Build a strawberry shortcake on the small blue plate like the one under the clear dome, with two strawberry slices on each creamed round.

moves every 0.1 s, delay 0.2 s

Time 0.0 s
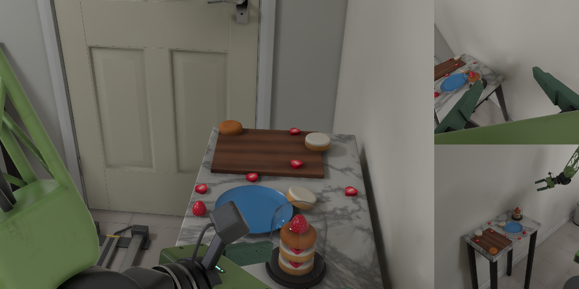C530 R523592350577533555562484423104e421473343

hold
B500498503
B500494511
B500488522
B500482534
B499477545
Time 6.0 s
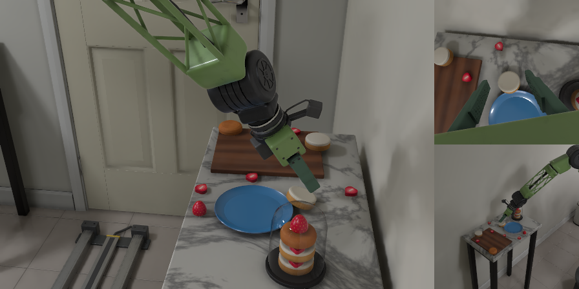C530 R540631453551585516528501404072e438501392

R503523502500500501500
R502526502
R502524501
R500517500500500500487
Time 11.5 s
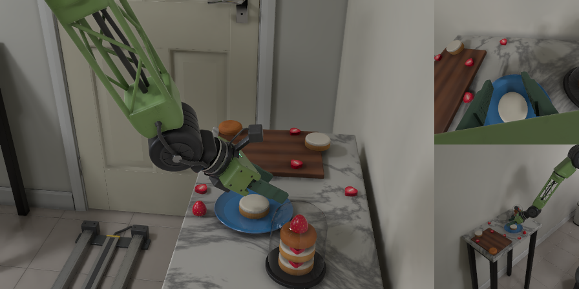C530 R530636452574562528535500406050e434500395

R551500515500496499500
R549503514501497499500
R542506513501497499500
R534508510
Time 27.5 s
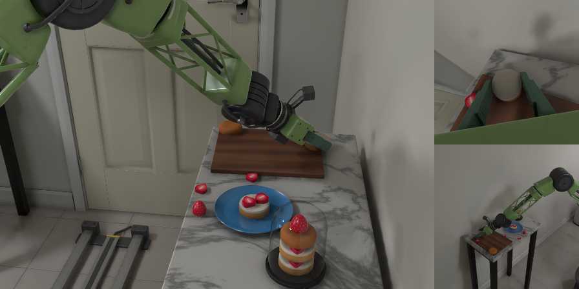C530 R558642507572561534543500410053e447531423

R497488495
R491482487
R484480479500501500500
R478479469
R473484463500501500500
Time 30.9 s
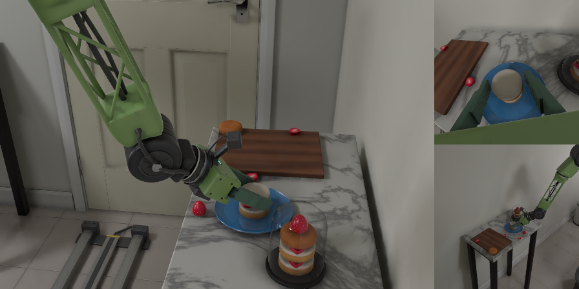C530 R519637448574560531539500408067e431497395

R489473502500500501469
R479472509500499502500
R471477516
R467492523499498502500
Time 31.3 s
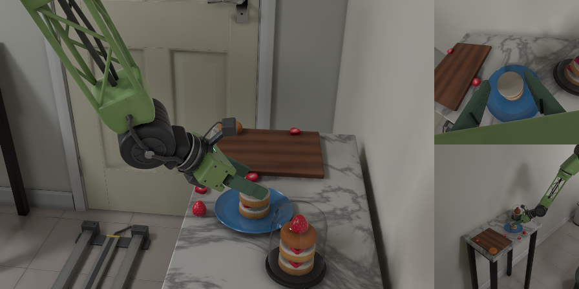C530 R516629448574560531539500408063e424491391

R467508528499498502500
R471520528499498502500
R476525525
R483525519500499501500
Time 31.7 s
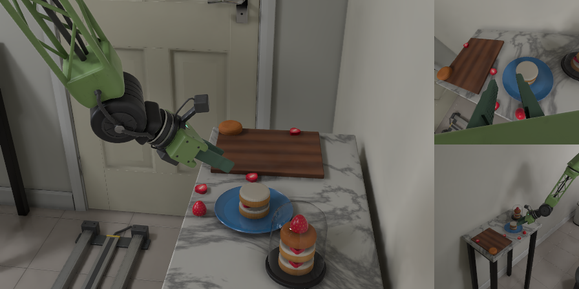C530 R502625457571563532541500409036e414487394

R487523514500499501500
R492518507500499501500
R496513504
R499506501
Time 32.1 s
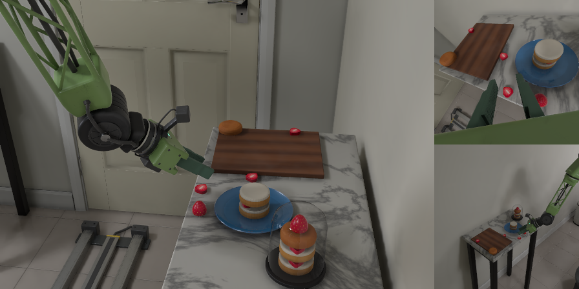C530 R494635465570564533542500409036e414492404

hold
hold
R500500500
R500501500
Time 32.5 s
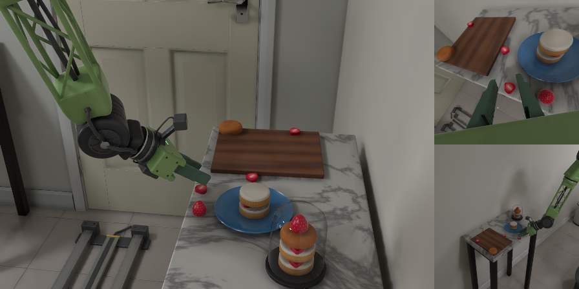C530 R493639466569564533543500410036e415494407

R502504501
R503508501
R503513501
R502515500
R501513500
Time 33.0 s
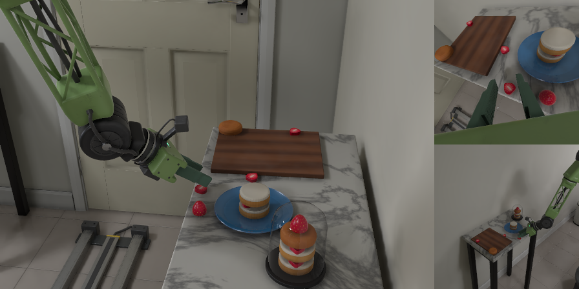C530 R493641466569564533543500410036e417496408

R500510500
hold
hold
hold
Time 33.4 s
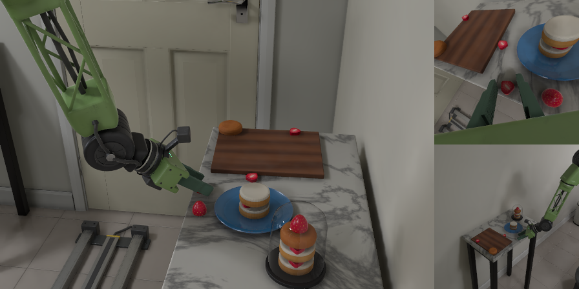C530 R494646466569564533543500410036e420499411

R501500500500499500487
R500500500
hold
hold
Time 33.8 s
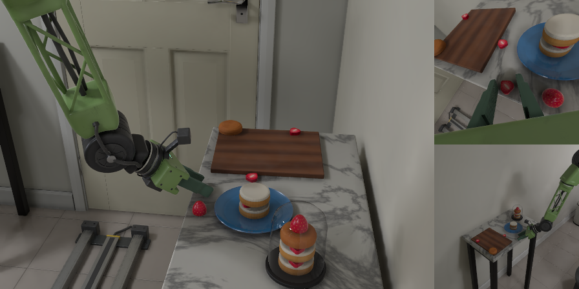C530 R494647466569564534543500410031e420500411

hold
hold
R501493500
R503486498
R509477494
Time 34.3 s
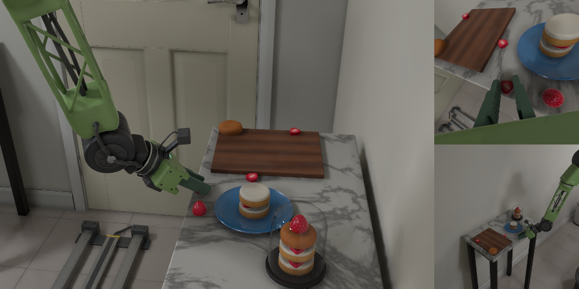C530 R494646466569564534544500410024e420500411

R517472490
R526469484
R534470479
R538475476
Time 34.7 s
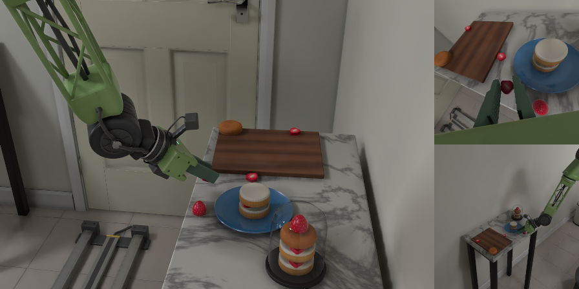C530 R499636463569564534544500410024e418494404

R538481476
R534490478499501500500
R529496482
R519502488500500500500
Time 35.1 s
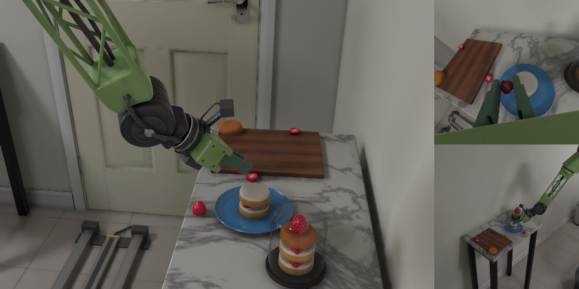C530 R515626454569564533543500410024e422490392

R511507494
R504506498
hold
hold
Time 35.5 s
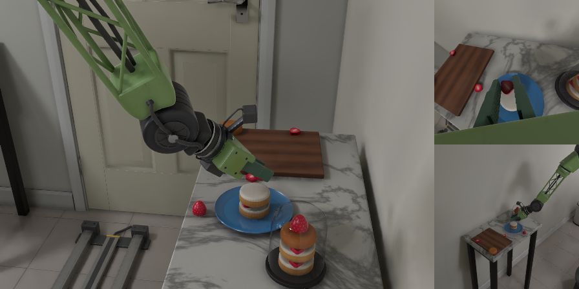C530 R523628450569565533543500410024e427491389

hold
R501506500
R501511500
R501512501
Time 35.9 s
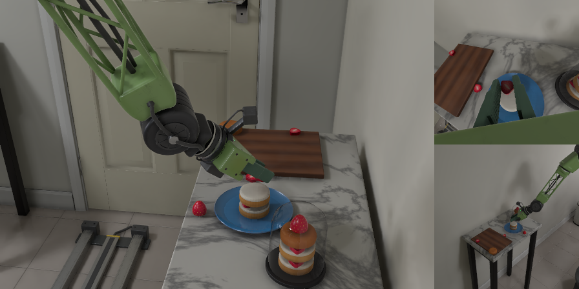C530 R523628450569564533543500410024e427492389

R500509501
R500507500
R500505500500500500509
hold
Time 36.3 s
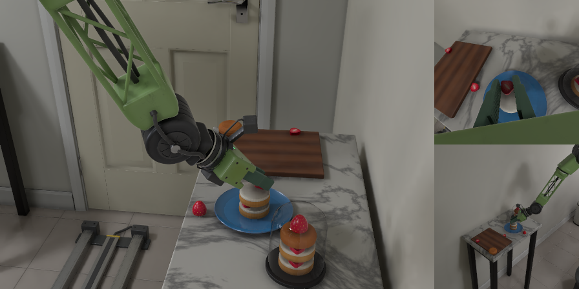C530 R523633450569565533543500410024e430494391

hold
hold
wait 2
R500494503
R501489508
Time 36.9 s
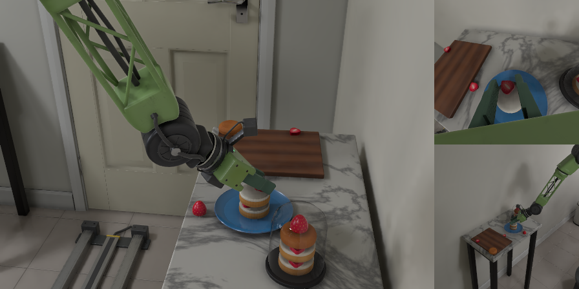C530 R523633450569564533543500410033e430495391

R504486519
R509488531500500500504
R514491542500499499500
R517495548
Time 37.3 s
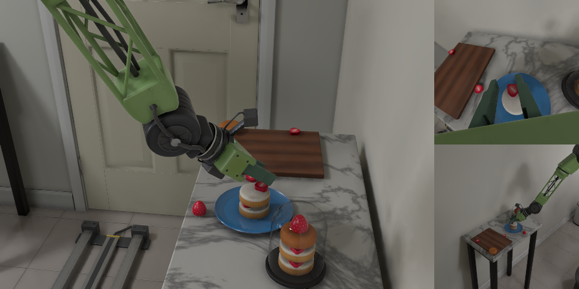C530 R524629454569564533543500410033e428494392

R519498550501499499500
R519499551501499498500
R519502551501498498500
R519504551
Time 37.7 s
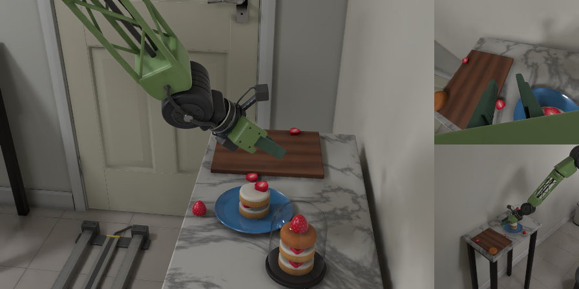C530 R530627474569564534544500410037e429499401

R519504550501499499500
R519505550501499498500
R519507549501498498500
R518509546
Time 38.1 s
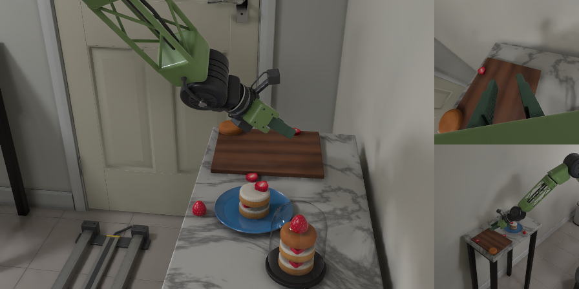C530 R537628496569562536546500411037e433510413

R516510539501499499500
R513510532
R509510521
R505509512
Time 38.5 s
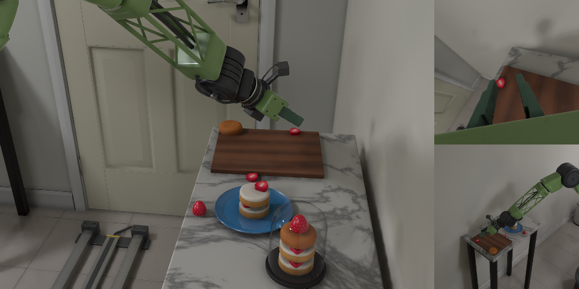C530 R544632515570561538548500412037e437523425

R503505505
R501501502500500499500
R500500500
hold
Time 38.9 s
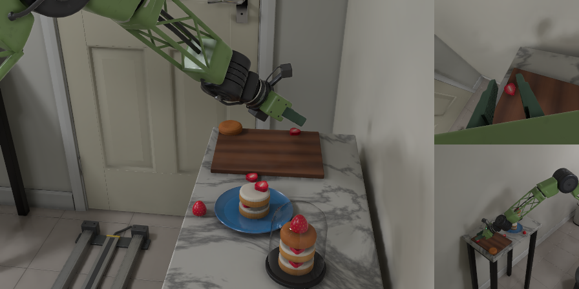C530 R546636522570561538548500412037e439529429

hold
R501504501
R503508501
R503513501
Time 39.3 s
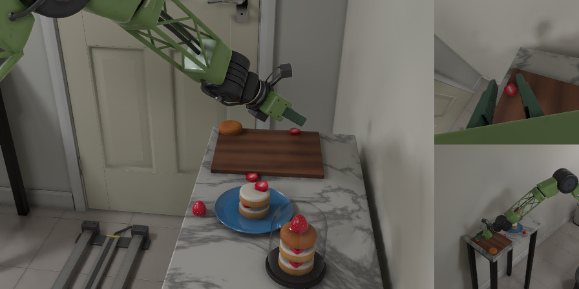C530 R546636522570560538548500412037e439529429

R502515501
R501513501
R501509500
R500504500
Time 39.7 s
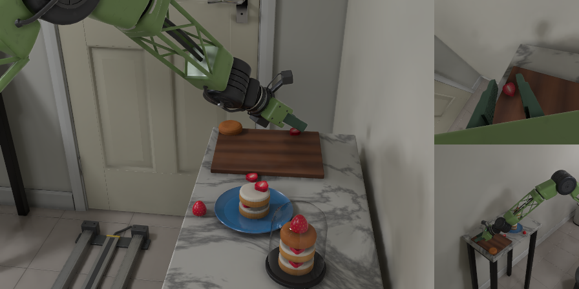C530 R547641522570560538548500412037e441532431

hold
hold
R500500500500500500487
hold
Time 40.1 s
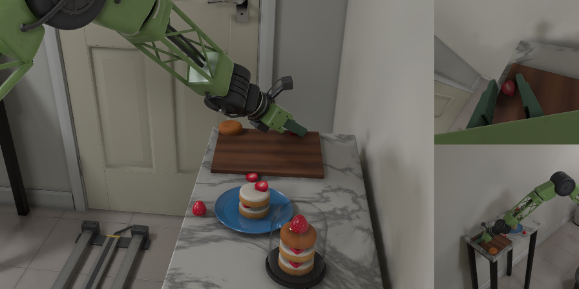C530 R547643523570560538548500412037e441534431

hold
hold
R500500500500500500497
hold
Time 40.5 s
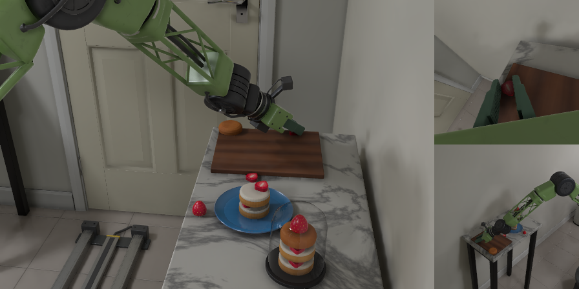C530 R547643523570560538548500412024e441534431

hold
hold
R499494498
R498488494
R494481485
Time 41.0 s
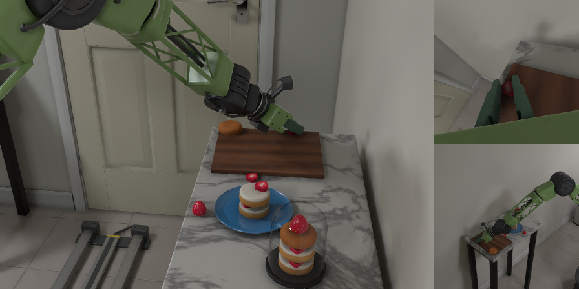C530 R547643523570560538548500412022e441534431

R489480476
R485479466500501500500
R482482459
R480485455500502500500
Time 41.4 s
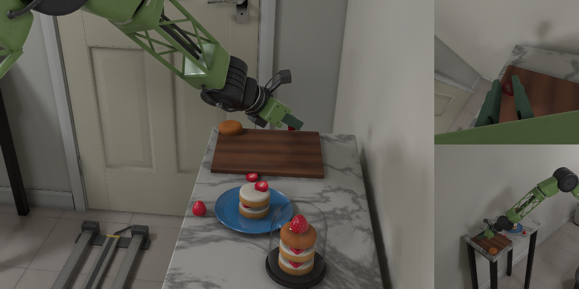C530 R545636517570560538548500412021e439526426

R479487454
R480490454500502501500
R480491452500503501500
R479493453499503500500
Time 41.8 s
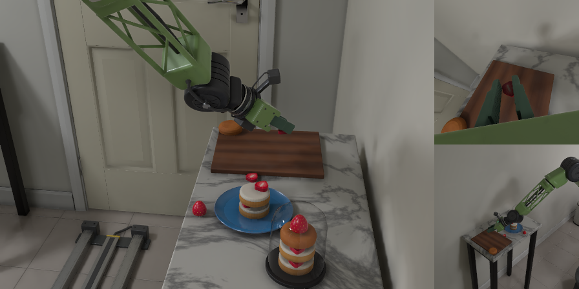C530 R537629498571560537546500411021e433512415

R479494453499503500500
R480495452
R480496452500502501500
R480498454500502501500
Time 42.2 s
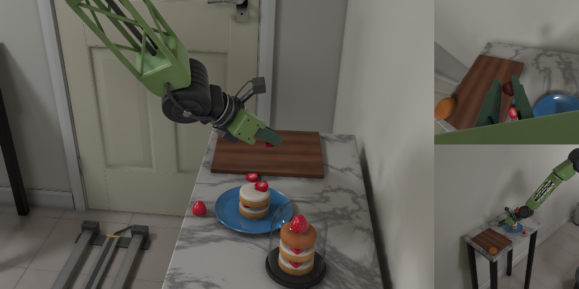C530 R529626477573560534542500409021e428500404

R481501457500502500500
R484503462500502500500
R487504470
R492506480
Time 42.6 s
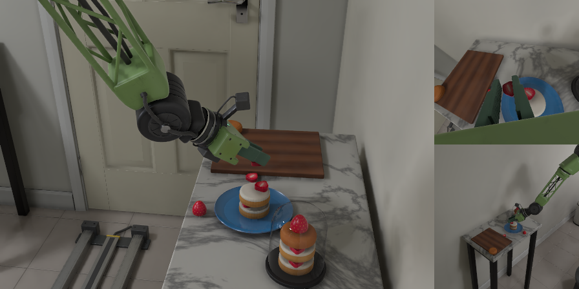C530 R521625457573560532540501408021e424492394

R495507488499501500500
R498506495
hold
hold
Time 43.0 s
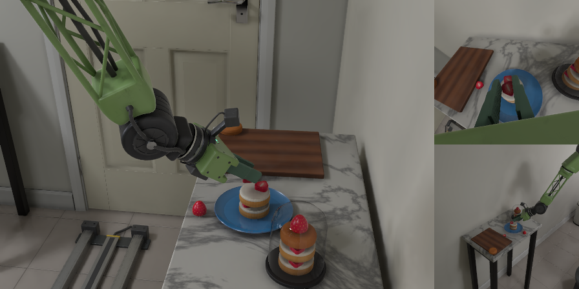C530 R517627447574560531539500408021e424490390

hold
R500505500
R499510500
R500512500
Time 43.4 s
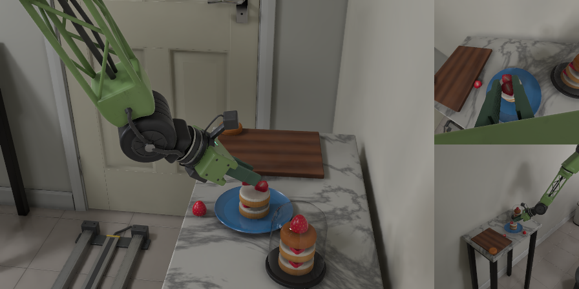C530 R517628447574560531538500408021e424490390

R500510500
R500507500
R500504500500500500511
hold
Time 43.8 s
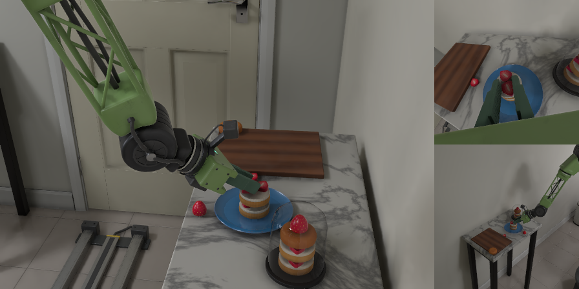C530 R517632447574560531538500408021e427493392

hold
hold
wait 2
R498493502
R496486506
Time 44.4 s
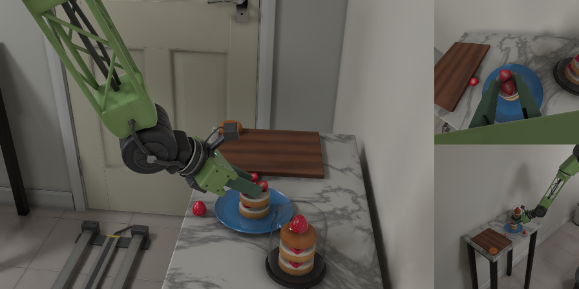C530 R517633447574560531538500408032e427494393

R493481518500499500500
R493482531500498501539
R493486544500497501500
R494490552500497501500
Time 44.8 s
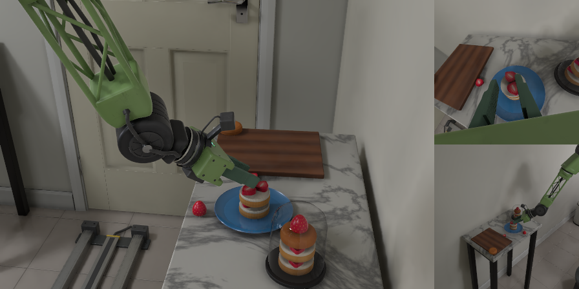C530 R516628450574560531539500408032e423491392

R494496556500496500500
R494499556500495500500
R495501556500495501500
R496502556500494501500
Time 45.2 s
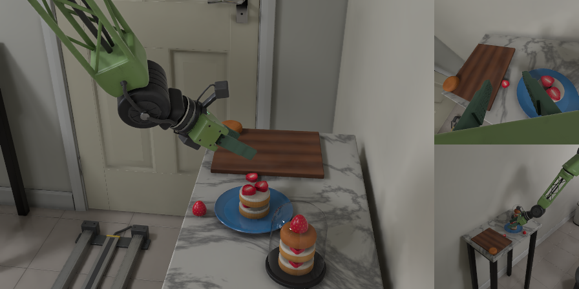C530 R512623471571561534543500410068e418492400

R496505556500494501500
R496507556500495501500
R496508555500495500500
R497510553500495500500
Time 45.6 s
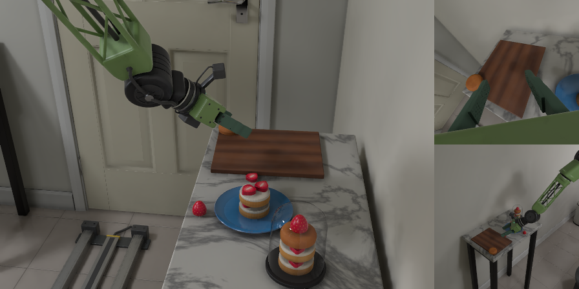C530 R509625496567562540550500414071e417499412

R498511545
R498512536500498500500
R498511524500498500500
R499510514
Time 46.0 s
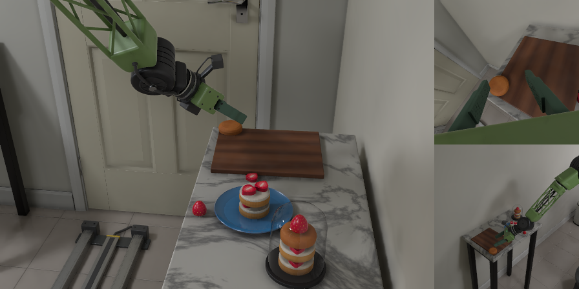C530 R507629518565563543555500417071e417508424

R501505506
hold
hold
hold
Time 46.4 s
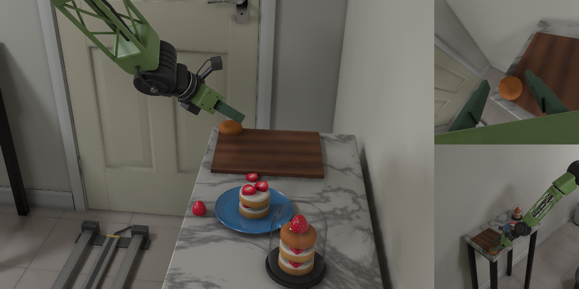C530 R506633525564563544557500418071e418513429

R501505500
R502510501
R502516501
R502518501
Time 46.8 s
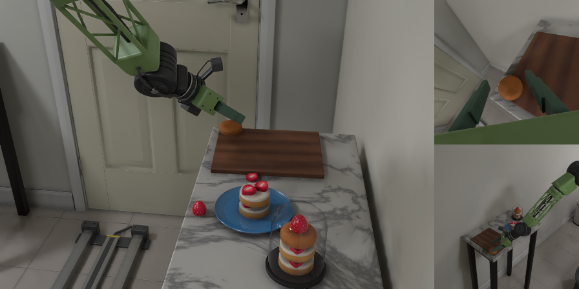C530 R507634525564563544557500418071e418513429

R502515501
R501511500500500500487
R500507500
R500504500
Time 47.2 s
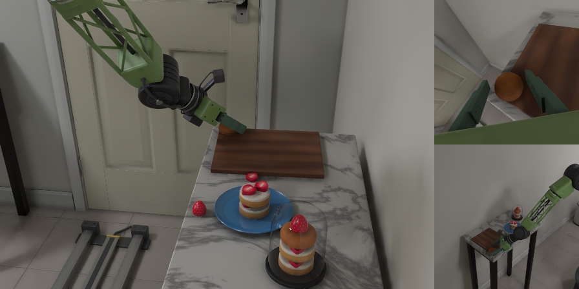C530 R508641526564563544557500418071e420517432

hold
hold
R500500500500500500494
hold
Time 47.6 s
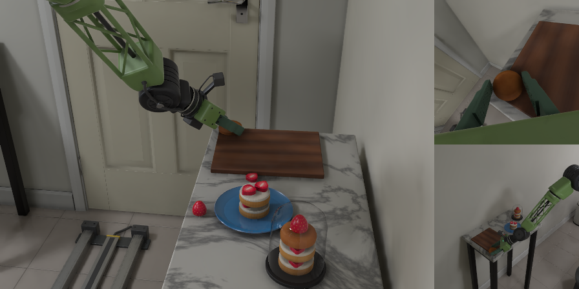C530 R508642525564563544557500418058e421518433

hold
hold
R500493497
R501486493
R502479481
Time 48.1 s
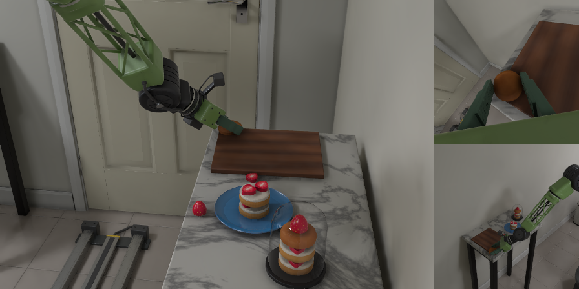C530 R507642525564563544557500418053e421518433

R503478470500501500500
R504477458500502500500
R505480451500503500500
R507484446500503500500
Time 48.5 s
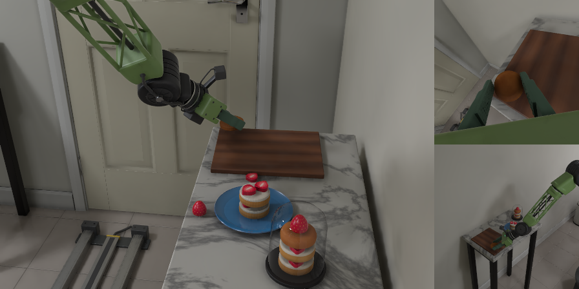C530 R509635518564563544556500417053e420511426

R506485446500503500500
R506488445500504501500
R506490445499505501500
R506492445499504500500
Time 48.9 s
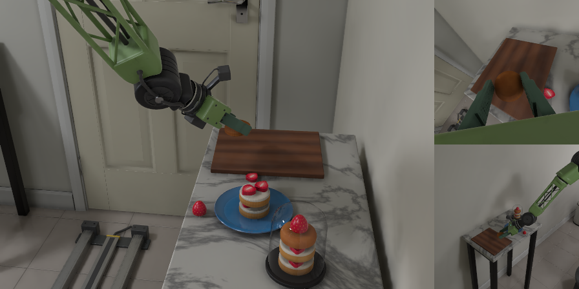C530 R512627496566563541553500415053e420500412

R506494445500504500500
R506495444500504500500
R506497447500503500500
R505500454500502500500
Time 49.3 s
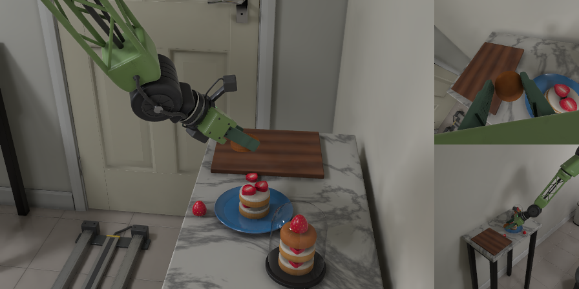C530 R515623472568563537547501412053e420493399

R504503462499502500500
R503506474499502500500
R502507485
R501506494
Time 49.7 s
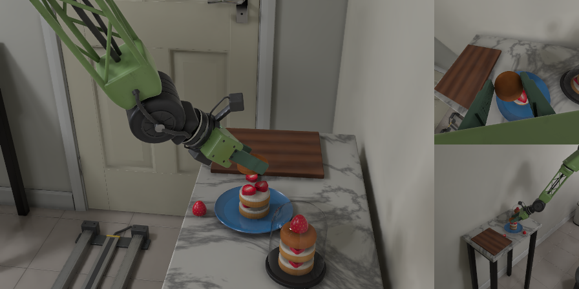C530 R518623452570563535544500410053e422488388

hold
R500500500
hold
hold
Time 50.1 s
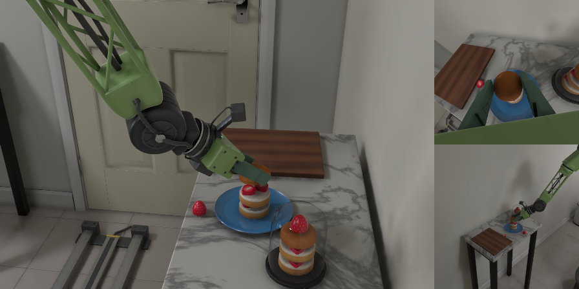C530 R518625448570563534544500410053e424489387

R500505500
R501510500
R501512500
R500510500
R500507500
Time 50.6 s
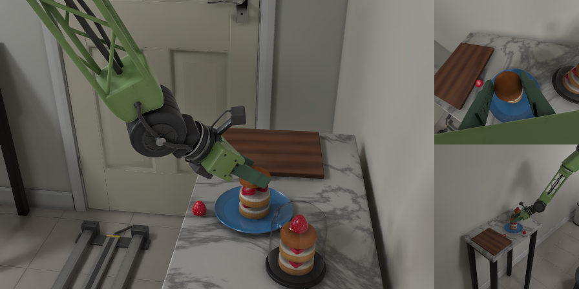C530 R519627448570563534544500410053e425490388

R500505500500500500515
hold
hold
hold
